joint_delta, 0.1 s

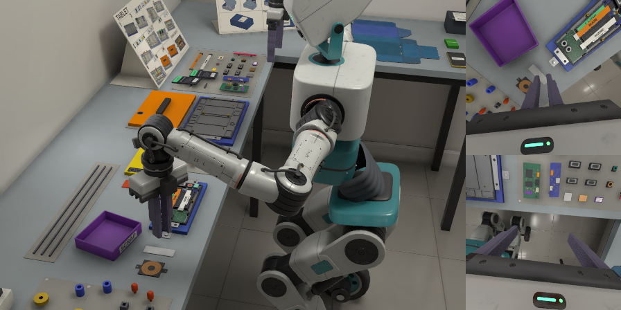R joints 158 79 -120 122 -59 115 -134, 285 -360 964, 0 0 -100, 0 -100 0, 128. L joints 127 89 -106 89 90 -111 -31, 353 575 879, 0 1 -100, -50 -87 -1, 17. Torso joints 196. Base. Camera -58 1503 1726, 21 -82 -54, -96 -26 2

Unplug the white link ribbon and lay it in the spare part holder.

R500501500500500500500500 L493499506533516498448500 B500500500
